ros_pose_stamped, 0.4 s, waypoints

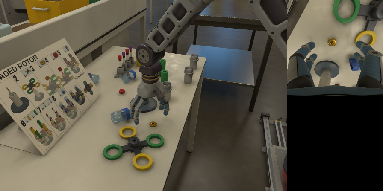R 807 -184 52, 0 -1 -100, 71 70 0, 106, tips 18 -60 147, 18 62 147, -18 62 147, -18 -62 147. Base. Camera 595 547 601, 26 -81 -52, -95 -31 0
pose: {position: {x: 0.8073, y: -0.1838, z: 0.0524}, orientation: {x: 0.385, y: 0.923, z: -0.003, w: 0.000}}
gripper: {position: 0.1061}
thumb: {thumb_x: 0.0184, thumb_y: -0.0598, thumb_z: 0.1470}
index: {index_x: 0.0184, index_y: 0.0623, index_z: 0.1470}
middle: {middle_x: -0.0184, middle_y: 0.0618, middle_z: 0.1469}
ring: {ring_x: -0.0184, ring_y: -0.0618, ring_z: 0.1469}
base: {forward: 0.0000, left: 0.0000, turn_left: 0.000}

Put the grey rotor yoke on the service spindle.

pose: {position: {x: 0.8105, y: -0.1537, z: 0.0598}, orientation: {x: 0.384, y: 0.923, z: -0.001, w: -0.002}}
gripper: {position: 0.0813}
thumb: {thumb_x: 0.0184, thumb_y: -0.0507, thumb_z: 0.1470}
index: {index_x: 0.0184, index_y: 0.0447, index_z: 0.1470}
middle: {middle_x: -0.0184, middle_y: 0.0447, middle_z: 0.1469}
ring: {ring_x: -0.0184, ring_y: -0.0447, ring_z: 0.1468}
